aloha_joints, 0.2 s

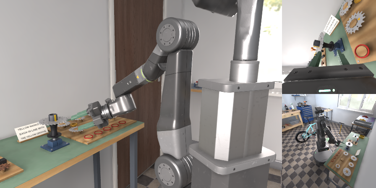R joints -20 9 108 87 46 -42, 403 291 94, 32 88 -35, 27 -44 -86, 53. Torso joints 254. Base. Camera -481 353 381, 91 -37 -19, -37 -93 0
[-0.343, 0.162, 1.884, 1.521, 0.809, -0.736, 0.48, 0.254, 0.000, 0.000, 0.000]

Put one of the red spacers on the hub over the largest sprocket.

[-0.389, 0.140, 1.845, 1.325, 0.754, -0.654, 0.48, 0.254, 0.000, 0.000, 0.000]
